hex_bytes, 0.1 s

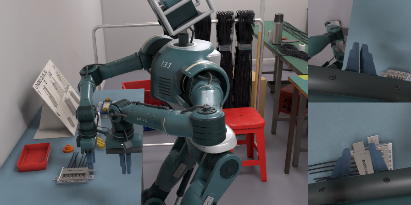R -274 770 1235, 0 100 -1, 1 -1 -100, 36. L -117 666 1018, 1 100 0, -100 1 -1, 5. Base. Camera 1598, -2 39 92, 100 4 0

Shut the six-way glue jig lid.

7AE82D6EF800800800ACA800800800800800800EEE800800800
